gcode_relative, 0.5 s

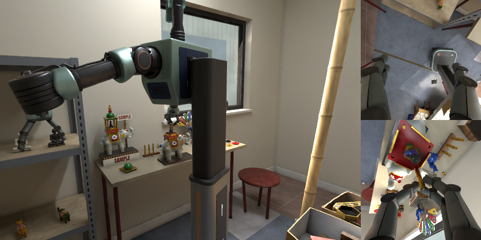R 405 -386 268, 28 -23 -93, 94 25 22, 3, tips 0 -12 146, 12 12 147, -12 6 146. L 406 449 339, 1 -1 -100, 0 -100 1, 126, tips 0 75 145, 12 -74 147, -12 -74 147. Base. Camera -504 744 550, 59 -79 -17, -81 -59 -2

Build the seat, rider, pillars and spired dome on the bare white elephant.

T1 G91 G1 X0.0 Y0.0 Z0.0 A0.0 B0.0 C0.0 S15.7
T1 M100 (thumb) 0.0 -3.8 0.2
T1 M100 (index) 0.0 4.4 0.2
T1 M100 (middle) 0.0 8.4 1.0
